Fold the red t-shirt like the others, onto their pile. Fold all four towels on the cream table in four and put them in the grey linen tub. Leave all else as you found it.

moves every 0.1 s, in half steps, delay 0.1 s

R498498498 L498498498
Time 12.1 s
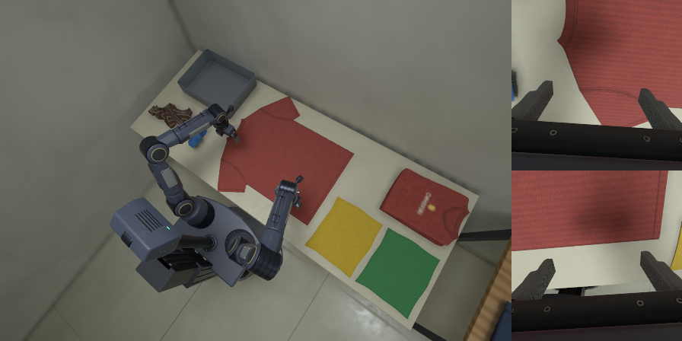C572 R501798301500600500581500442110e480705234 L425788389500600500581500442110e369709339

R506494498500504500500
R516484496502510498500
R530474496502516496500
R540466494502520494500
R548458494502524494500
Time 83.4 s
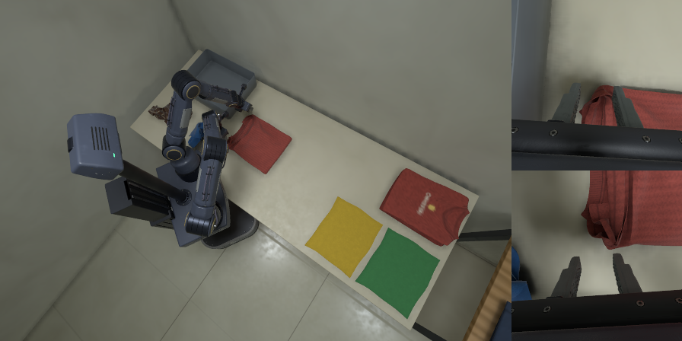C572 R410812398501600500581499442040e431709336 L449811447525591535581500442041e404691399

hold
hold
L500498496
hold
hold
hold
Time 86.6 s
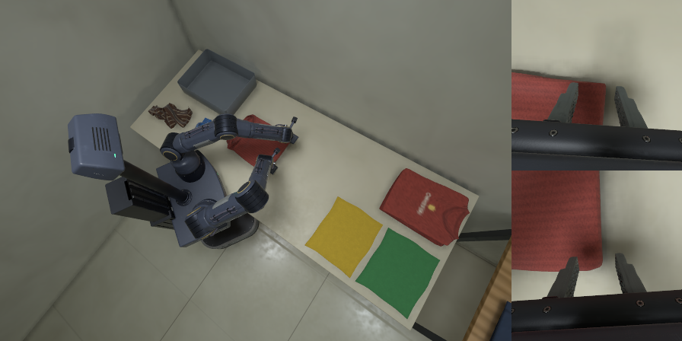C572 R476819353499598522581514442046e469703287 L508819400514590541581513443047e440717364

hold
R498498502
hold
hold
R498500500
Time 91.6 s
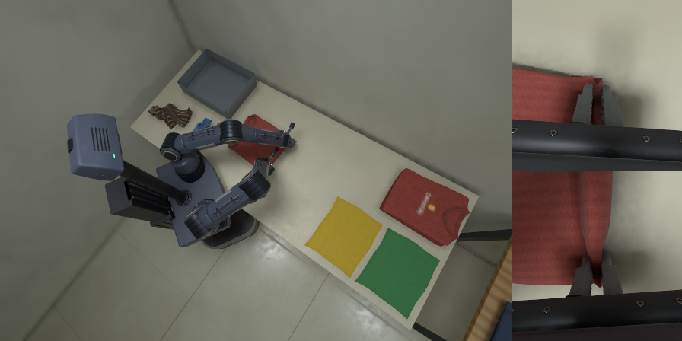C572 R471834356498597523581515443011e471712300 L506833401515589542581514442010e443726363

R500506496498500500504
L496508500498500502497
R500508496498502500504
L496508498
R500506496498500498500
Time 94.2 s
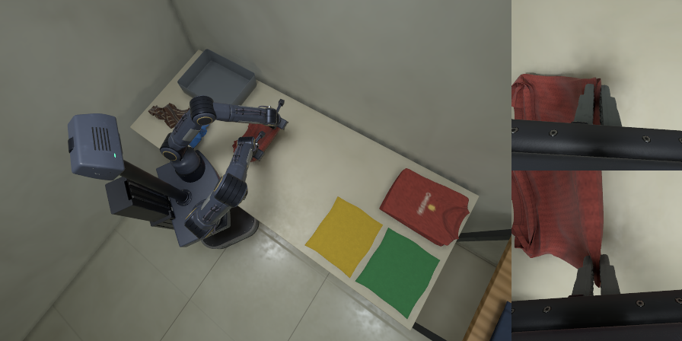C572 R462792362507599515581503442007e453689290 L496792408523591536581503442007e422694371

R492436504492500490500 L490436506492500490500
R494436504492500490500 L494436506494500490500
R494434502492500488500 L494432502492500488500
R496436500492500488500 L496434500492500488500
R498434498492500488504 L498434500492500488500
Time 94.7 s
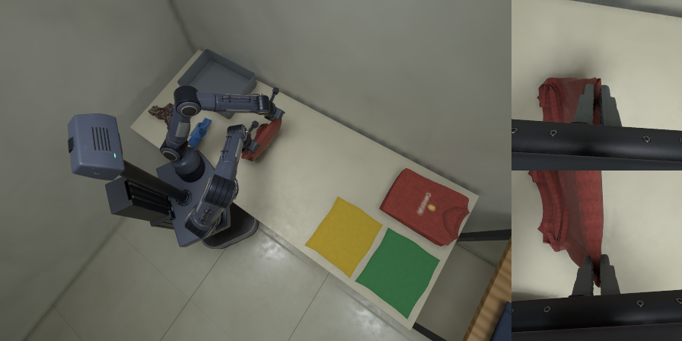C572 R461775363517598508581491442007e446684288 L494774410531590529581491442007e409686376

R502434496490500488500 L502434498492500488500
R504434494490500486500 L504434496490500486500
R506432494488500484500 L506432494490500482500
R510432492488500482500 L510432492488500482500
R512436490488500482500 L512434490488500484500
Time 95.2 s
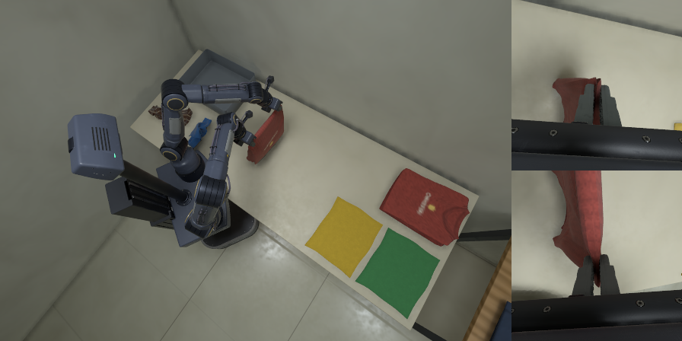C572 R462758362529596499579476444007e440681287 L495757409543588521579475444007e398681381

R514434488488500482500 L514434490488500482500
R514438486490500484500 L514438488490500484500
R514444486490500486500 L514442488490500486500
R514452488490500488500 L514452488492500488497
R512460490492500488500 L510460490494500488500
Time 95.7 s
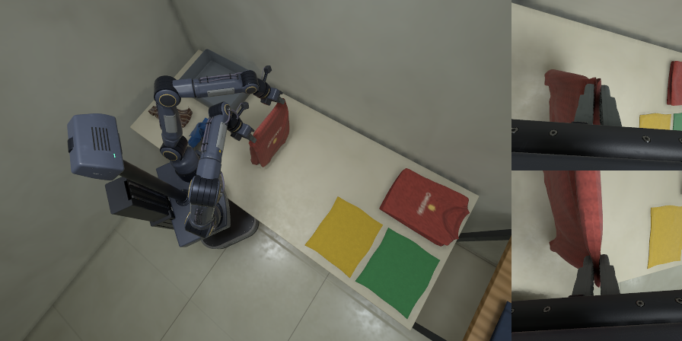C572 R466742359542590490575459447007e435679287 L499741406554583513575459447007e392679384

R508468490494500490500 L508466492494500490500
R506474492496500492500 L506472492496500492500
R504484494 L504484494
hold
hold
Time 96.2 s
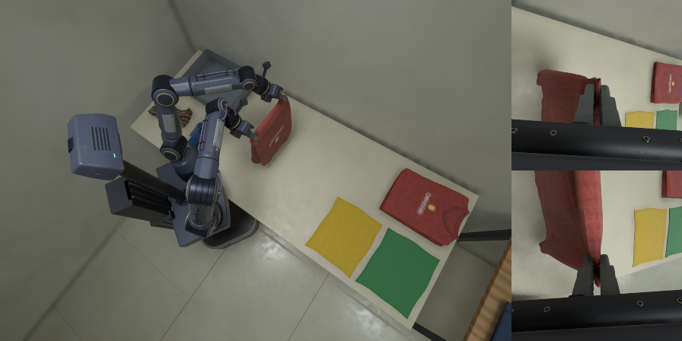C572 R468736358548587487572453449007e434678288 L501735405559580510572453449007e390678384

hold
hold
hold
hold
hold
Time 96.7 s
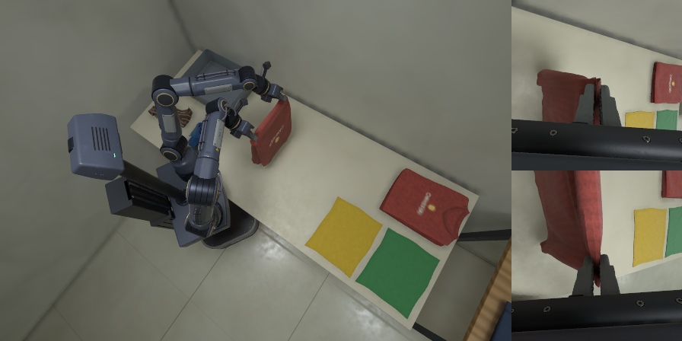C572 R468736358548587487572453449007e434678287 L501735405559580510572453449007e390678384

hold
hold
hold
hold
hold
hold
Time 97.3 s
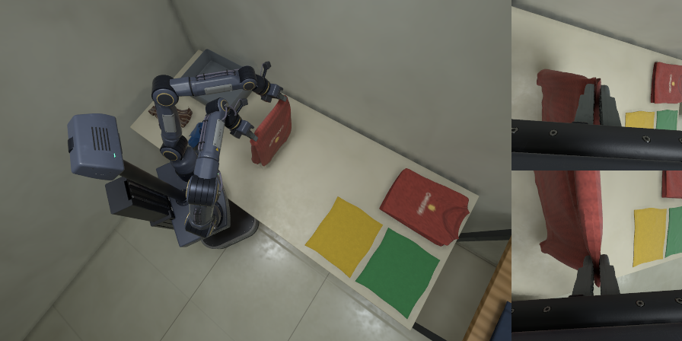C572 R468736358548587487572453449007e434678288 L501735405559580510572453449007e390678384

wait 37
B501499500
B504496500
B507491500
B511486500
B515482500
R500498494 B519477500
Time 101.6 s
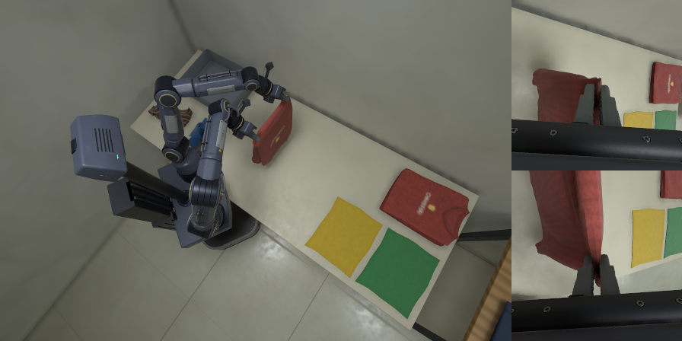C572 R472736356548587487572453449007e438678286 L505735403559580510572453449007e394678382

B522473500
B526469500
B528466500
B531462500
B534458501
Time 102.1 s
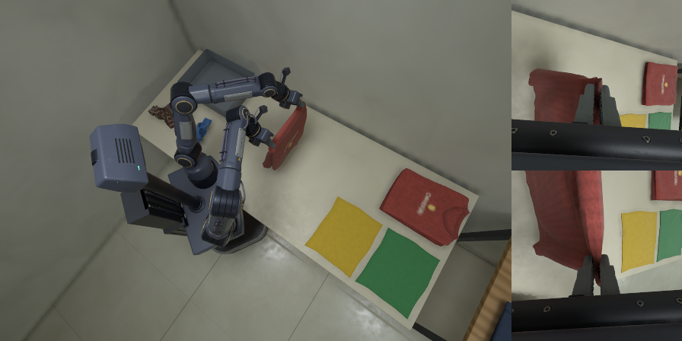C572 R490736347548587487572453449007e455678277 L523735394559580510572453449007e412678374

B537455500
B540451500
B541450500
B544447500
B545446500
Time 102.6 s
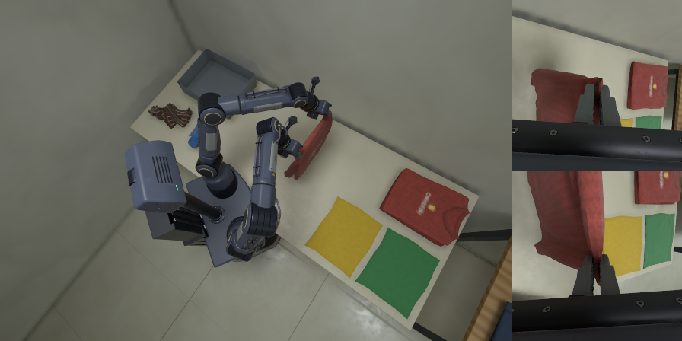C572 R518736333548587487572453449007e483678263 L551735380559580510572453449007e440678359

B547444500
L500498498 B547443500
B548441500
B548442501
B548441501
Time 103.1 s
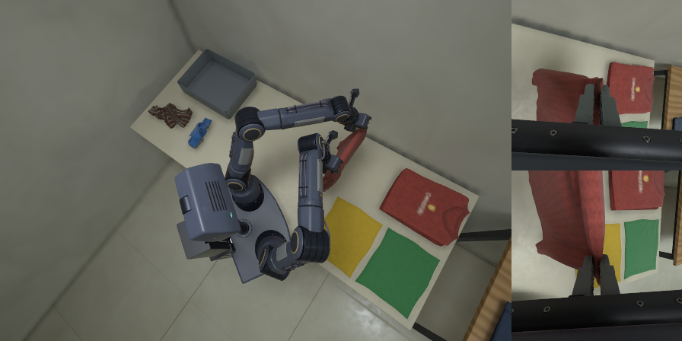C572 R553736316548587487572453449007e518678245 L586735363559580510572453449007e474678342

B548442500
B547443500
B547443500
B546444500
B543448500
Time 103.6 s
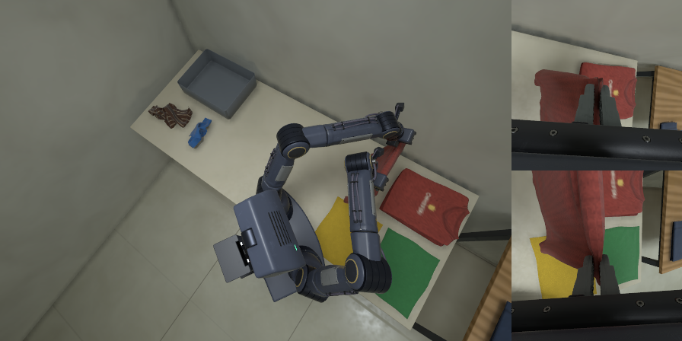C572 R588736298548587487572453449007e554678227 L621735345559580510572453449007e510678324

B542449500
B540450500
B538453500
B535458500
B533461500
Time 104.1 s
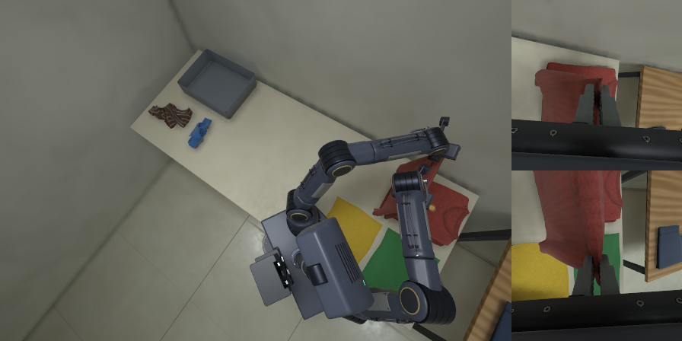C572 R620736282548587487572453449007e585678212 L652735329559580510572453449007e541678309

B530463500
B527467500
B524471500
B520476500
B516480500
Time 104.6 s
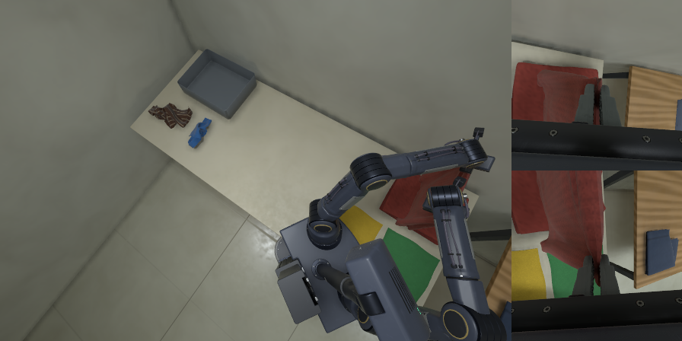C572 R641736271548587487572453449007e606678201 L674735319559580510572453449007e562678298

B512485500
B509490500
B505494500
hold
hold
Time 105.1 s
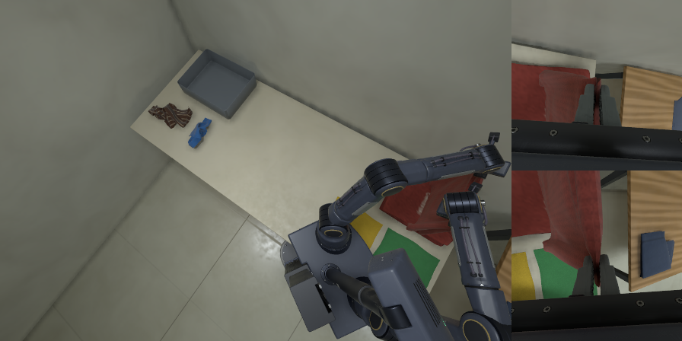C572 R650736267548587487572453449007e615678197 L682735315559580510572453449007e571678294

hold
hold
hold
hold
hold
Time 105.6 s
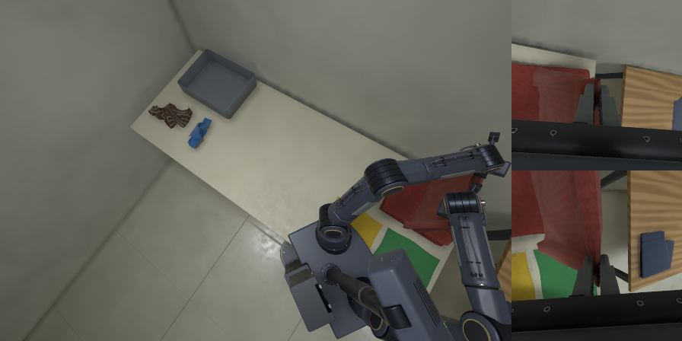C572 R649736267548587487572453449007e615678197 L682735315559580510572453449007e571678294

hold
hold
hold
hold
hold
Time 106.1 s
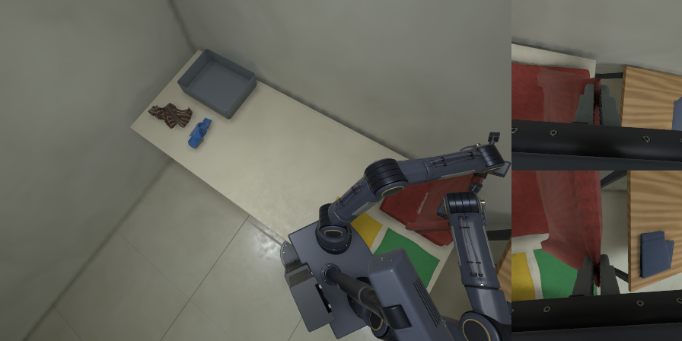C572 R649736267548587487572453449007e615678197 L682735315559580510572453449007e571678294

hold
hold
hold
hold
hold
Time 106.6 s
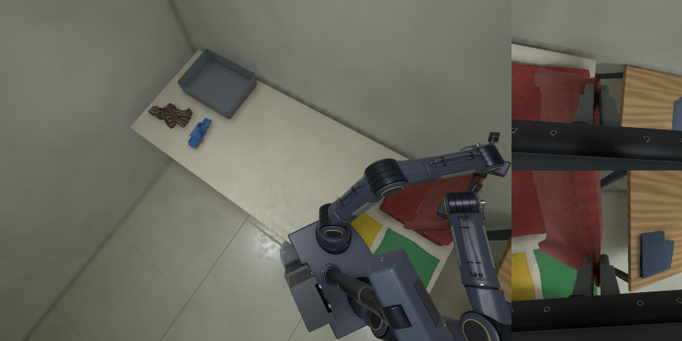C572 R649736267548587487572453449007e615678197 L682735315559580510572453449007e571678294

hold
hold
hold
hold
hold
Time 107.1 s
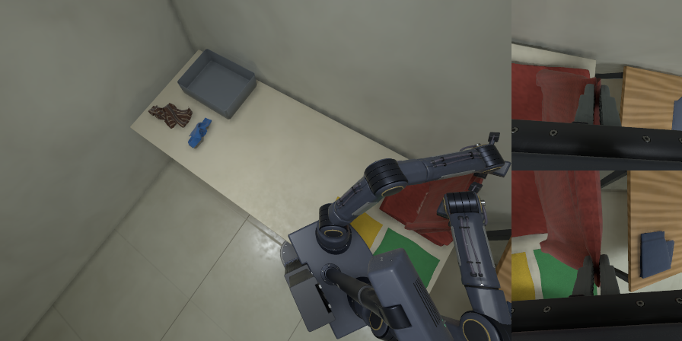C572 R649736267548587487572453449007e615678197 L682735315559580510572453449007e571678294

hold
hold
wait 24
R506498496 L506498496
R514498494498500498500 L514498494498500498500
R522498490498500496500 L522498490498500496500
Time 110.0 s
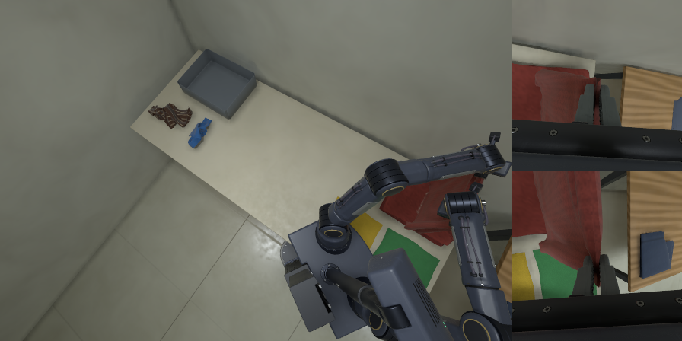C572 R650736267548587487572453450007e615678197 L683735314559580510572453449007e571679294

R526498488498500494500 L526498490498500494500
R530498486496500494500 L530496486496500494500
R536498486496500494500 L536498486496500494500
R540498486496500494500 L542498486496500494500
R544498484496500492500 L546498484496500492500
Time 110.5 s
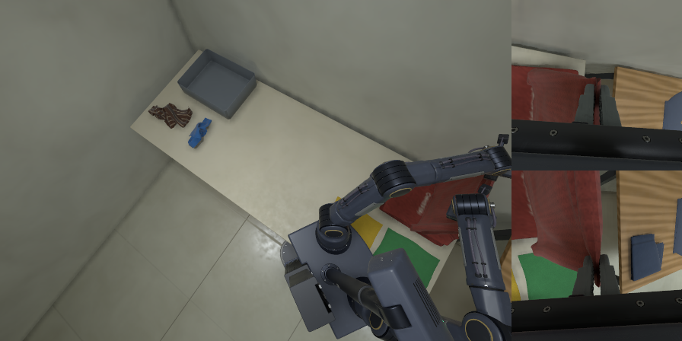C572 R659736264552584484570448451007e616679196 L692735312562578507570449450007e577681293

R544498482496500492500 L544498484496500492500
R542498482496500492500 L542498484496500492500
R542498484496500492500 L544498484494500492500
R544498484494502492500 L544498482494500492500
R544498482494502492500 L544498484496500492500
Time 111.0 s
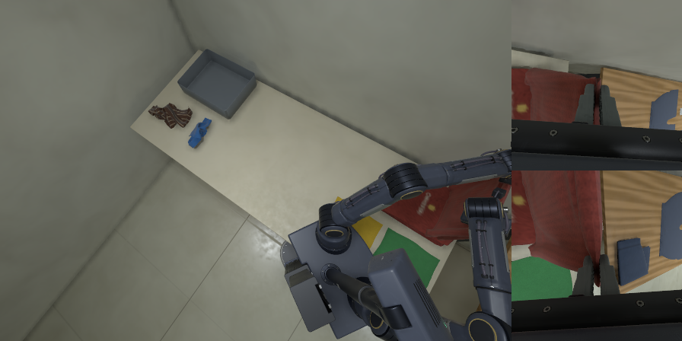C572 R671736260557580481567442453007e618679195 L704735308567574504567443453007e587685292

R544498482496500492500 L544498482496500490500
R542498482496498494500 L544500482496500490500
R542498482496500494500 L544500484496498492500
R544500482496500492500 L544500484496498494500
R546502482496500492500 L546502482496500494500
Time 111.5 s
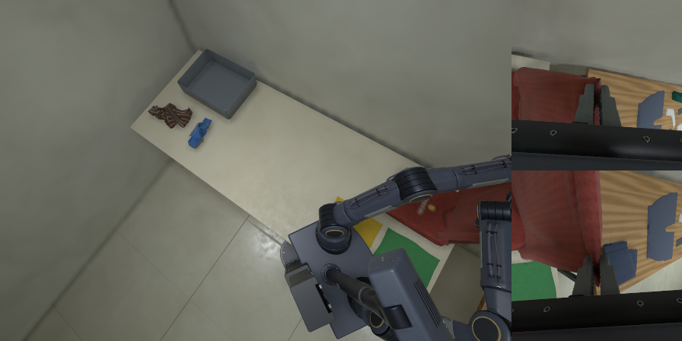C572 R683736256561576478563436456007e621680195 L716735303571570502563437456007e596691291

R550504480496500494500 L550504480496500492500
R552506478496500494500 L552506478496500492500
R550508478496500494500 L552508478496500492500
R548510480496500494500 L550510480496500494500
R542512482496500494500 L542512484496500494500
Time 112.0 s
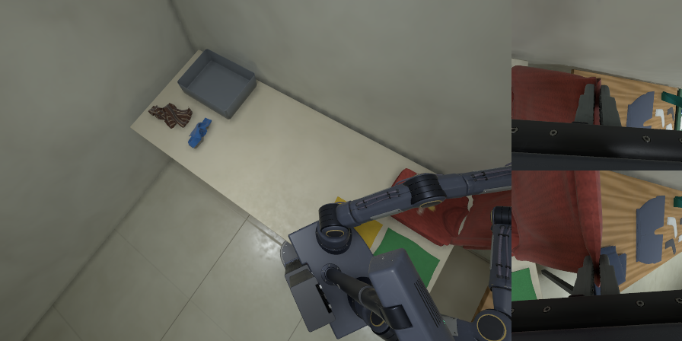C572 R697738250565572475560432458007e624682196 L730737298575567499560432458007e607701288

R534516486498500494500 L534514486496500492500
R520518490498500494500 L522518490
R506520496 L510520496498500496500
R498526502 L498526502
R494530504 L492530506
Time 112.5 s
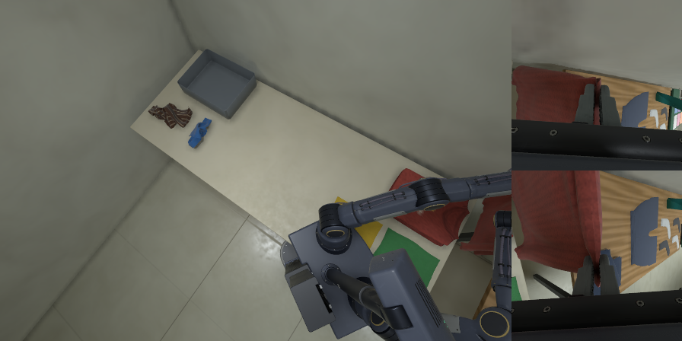C572 R704743248568569474557429459007e627684196 L737743295577564497558429460007e614709287

R490530506 L490530506
R486528508 L488528506502500500500
R486526506500500502500 L486524508
R488520504 L488518506
R492510502 L492510504
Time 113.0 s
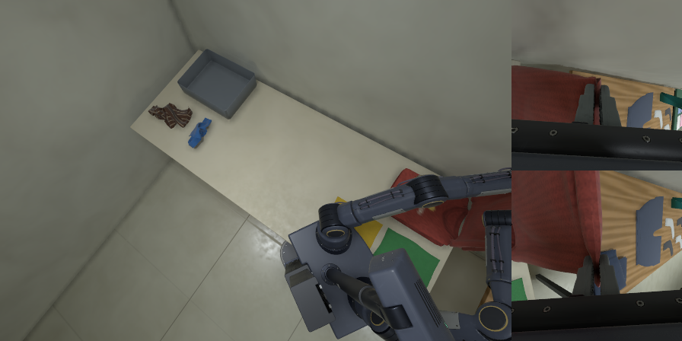C572 R702751250567569474558429460007e628685199 L735751297577564498558430459007e612707289

R494502502
R496498500
hold
hold
hold
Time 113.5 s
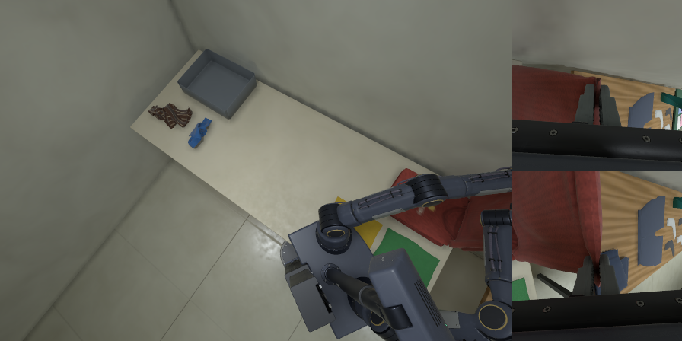C572 R701752250567570474558429459007e628685199 L734752297577564498558430459007e611706290

hold
L498498502
hold
hold
hold
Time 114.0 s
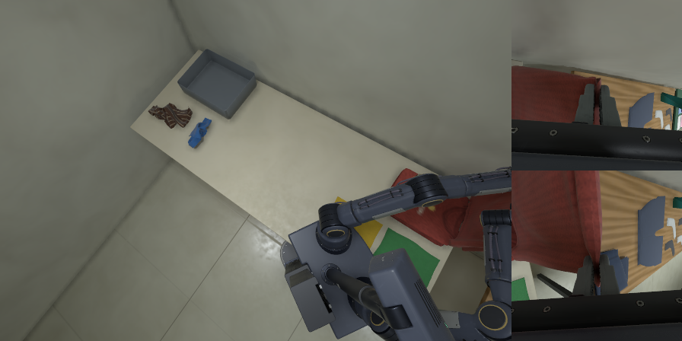C572 R701752250567570474558429459007e628685199 L734752298577564498558430459007e612706290

hold
hold
hold
hold
hold
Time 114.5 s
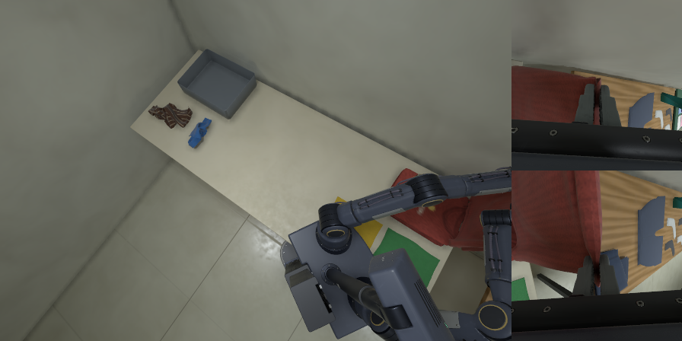C572 R701752250567570474558429459007e628685199 L734752298577564498558430459007e612706290

hold
hold
hold
hold
hold
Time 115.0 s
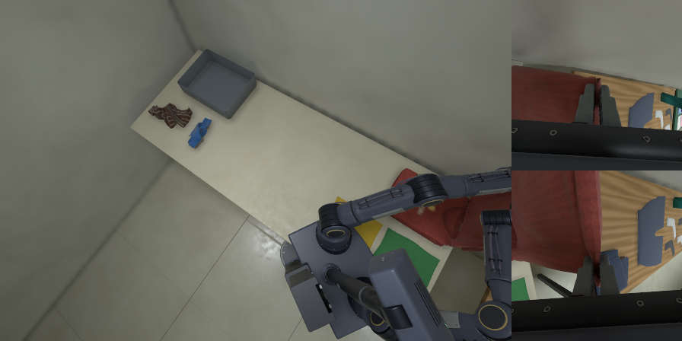C572 R701752250567570474558429459007e628685199 L734752298577564498558430459007e612706290

hold
hold
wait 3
R492502502 L492502502
R488506506 L488506506
R482510508 L484510510
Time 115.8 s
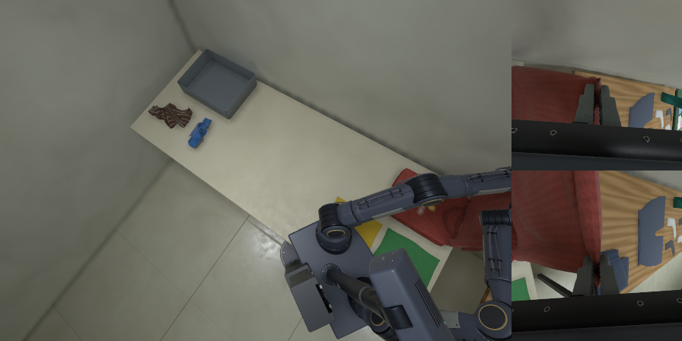C572 R701753251567570474558429459007e628685200 L734752298577564498558430459007e611706290

R480512510 L480514510
R478516512 L476514512
R474518514 L474516512
R472520516502500498500 L472520514
R468524518 L470524518
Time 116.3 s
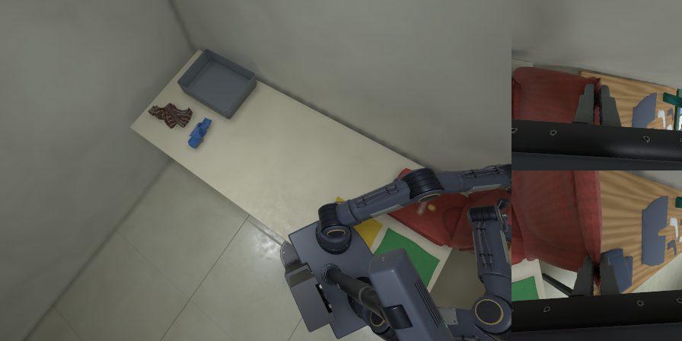C572 R695757254567570474558429459007e628686203 L728757301577564498558429459007e607702293

R466526520500500500500 L466526520
R462528522 L464528520
R462528522e504512524 L462528522
R460530522 L460530522
R462530520 L462530522
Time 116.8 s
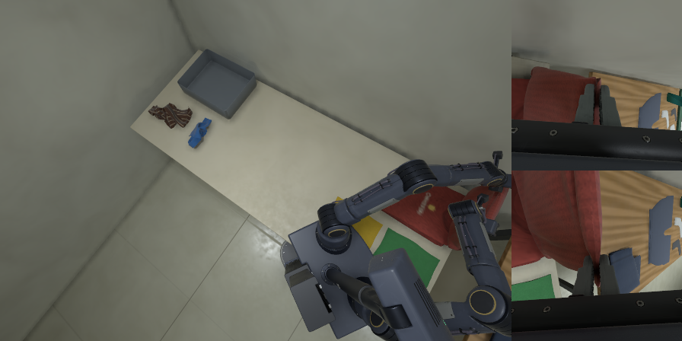C572 R686765260567570474558429459007e627687208 L719765307577564498558429459007e602699299

R460530522 L462530522
R462530520 L462528520
R462532520 L462532520
R462530520502500502500 L462532522500500500500
R462530520 L462532522500500502500
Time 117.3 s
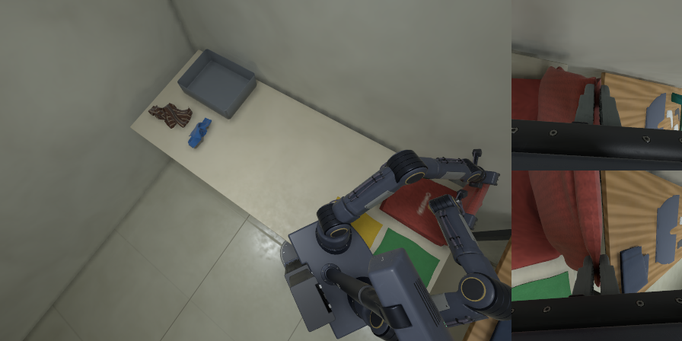C572 R677774266567570474558429459007e626690216 L710773314577564498558429459007e596698307

R462532520 L462532520
R462534520 L464530520
R462532520502500502500 L464530520502500500500
R462532518 L464532520
R464532518 L464532518500500502500
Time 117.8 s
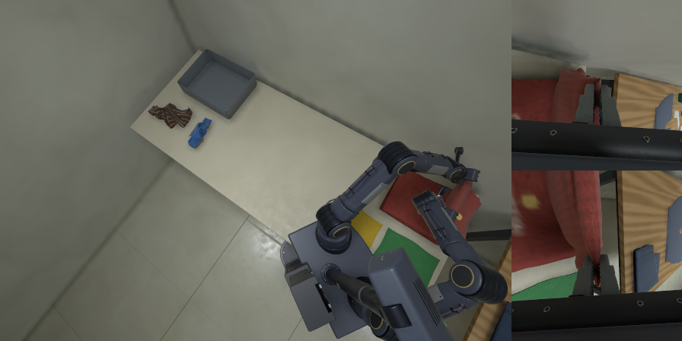C572 R667783272566571475559431458007e624694223 L700782320576565498559431458007e591699315

R462532520 L464534520500500502500
R462534520502500502500 L464534520
R464534520 L464534520502500502500
R464534520502500502500 L464534520
R464534518 L464534518
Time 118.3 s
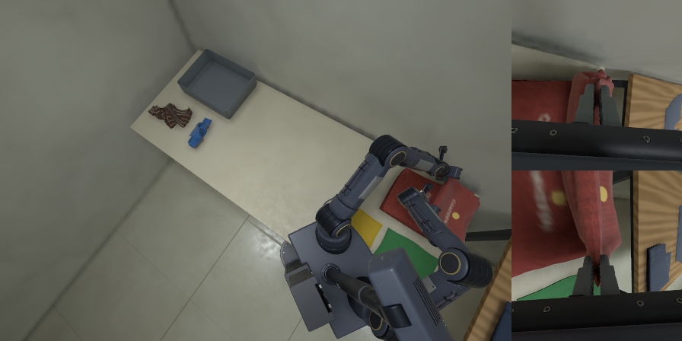C572 R658792278565572476560432458007e621699232 L691792326575567499560432458007e586703323

R464534518502500502500 L464536520502500502500
R464534520 L464534518
R466534518502500502500 L466532516
R464536518502500504500 L464534518502500502500
R464534518 L466534520
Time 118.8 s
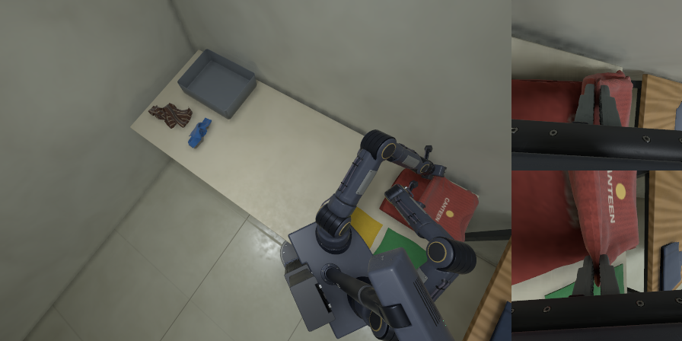C572 R648802284564573477561434456007e618705240 L681802331574568500561434457007e581707331

R466534518 L468534518
R464534520502500502500e492530526 L466536518500500502500
R464536518 L466534518502500502500
R466534516502500502500 L466534518502500502500
R466536518502500502500 L464536518502500502500
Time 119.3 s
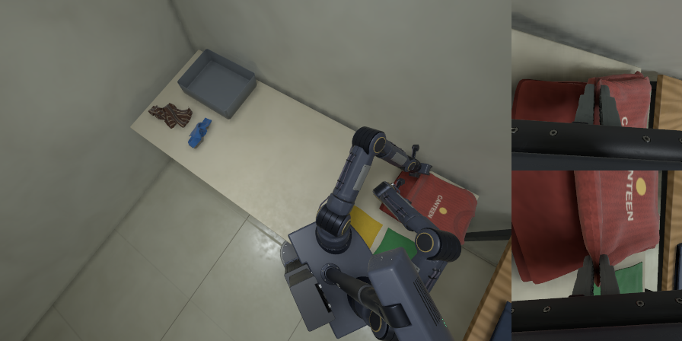C572 R639812290562575477562435456007e614712247 L672811337572569501562435456007e576713338

R468532518502500504500 L468532518502500502500
R470530516 L472530516
R472526514502498502500 L474526512502500502500
R474524512 L476522512
R480520508502500502500 L480518510
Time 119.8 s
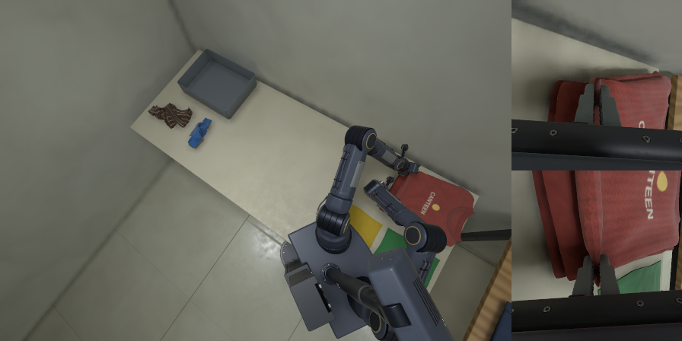C572 R632820295561576478563437455007e610720253 L665820342571571502563437455007e571719344

R482518508 L482518508
R484514506502500502500 L484516506500500502500
R486512504 L486514506
L490510504
R494504500 L492508502502498502504
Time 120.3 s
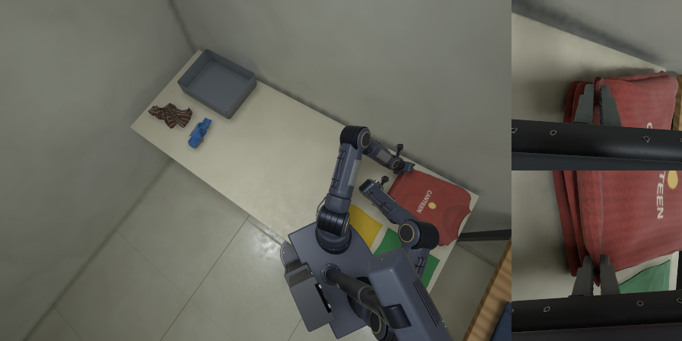C572 R628824297561577479563437455008e608724255 L662823344571570501563437455007e568723347

hold
hold
hold
L494506500500500504500
hold
hold
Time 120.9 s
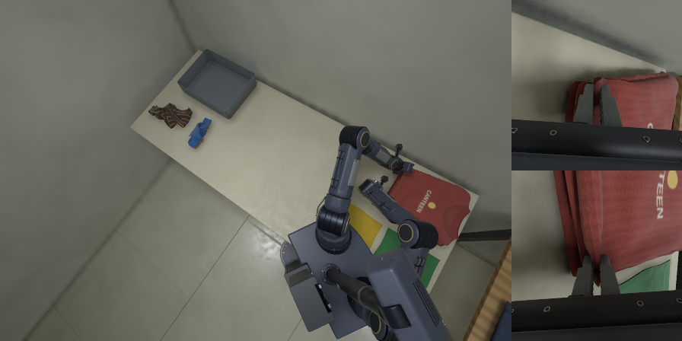C572 R628824297561577479563437455008e607724256 L661823344571570502563437455008e567724347

hold
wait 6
R496498500502500504526 L494500500502498506526
R494494502502498506500 L492496500502498508500
R492492502 L492494502
R492490502 L492492502
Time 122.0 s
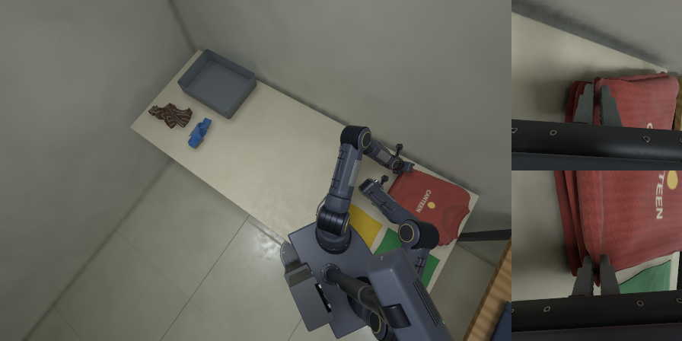C572 R628823298560578479564438455007e608723255 L661823344570571502564438455012e568722346

R490490502 L492490502
R490490502 L488490502
R484492508 L484490508
R478490512502500500500 L478490512
R474488516504500504500 L472488514502500504500
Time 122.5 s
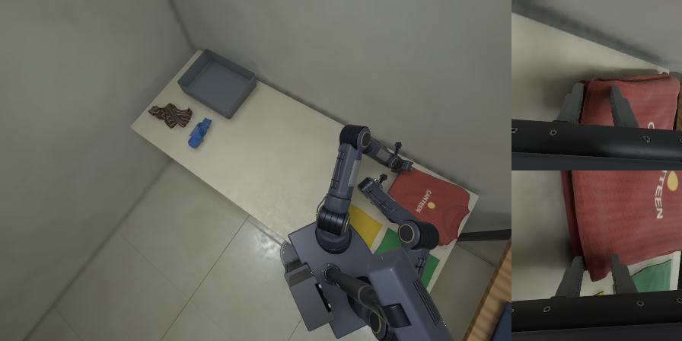C572 R625821299559578480565439455034e606723255 L658821346569572503566440455034e566719345

R472480518506500508500 L470480514504500508500
R474468516508500512500 L472466512508500512500
R476456512512500516500e524470478 L474456510512500518500
R484444508514500520500 L480442504514502522500
R490434504516500522500 L486432500516500522500
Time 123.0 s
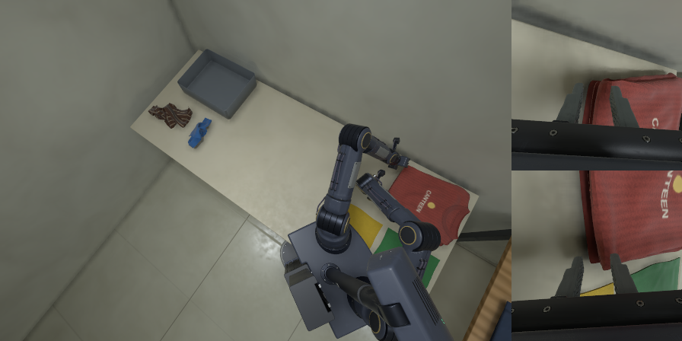C572 R618815304552584485570448451034e607718253 L651815350562578507570448451034e565708339

R494430500514500522500 L492430498516500522500
R498438498512500520500 L496436494514500520500
R500460498508500512500 L498458496
L498484498
R498498500
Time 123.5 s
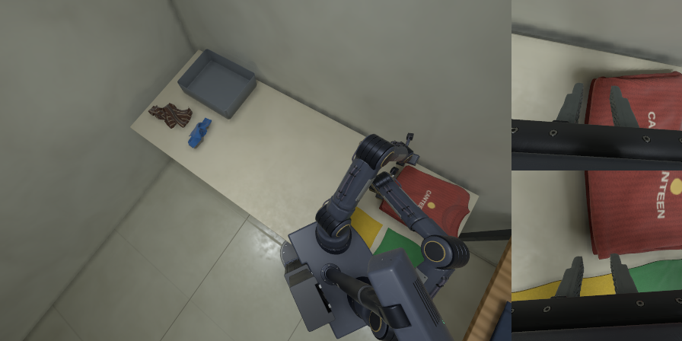C572 R617799305537593496578467446034e616707242 L649799350549586516577467446034e572691319

hold
hold
hold
R500498496 L500498496
R502498496 L502498494
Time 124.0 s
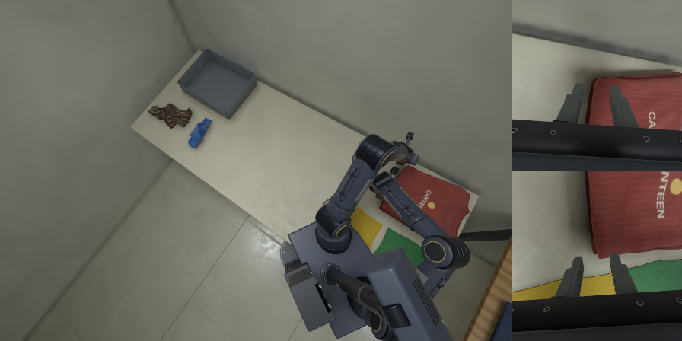C572 R617799305537593496577467446034e616707242 L648799350548586517577467446034e572691319

hold
hold
hold
hold
B495498505
B485493515
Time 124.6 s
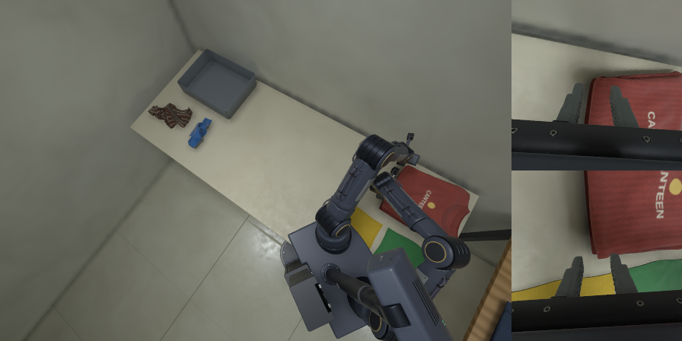C572 R617799305537593496578467446034e616706242 L649799350548586517577467446034e572691318

R496498494 L496496494502500500500 B472488528
L494492492 B461483539
R496498496 B451478548
B447476553
B444474557
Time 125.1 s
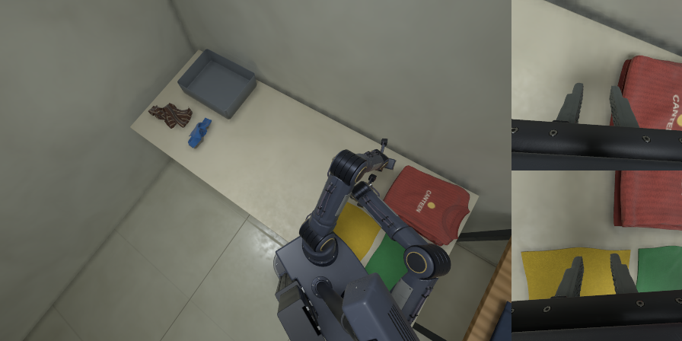C572 R591799297537593500584467457034e601706235 L617799345546586523584467456034e549690306

B444474557
B446475554
B454479547
B463483537
B474489526
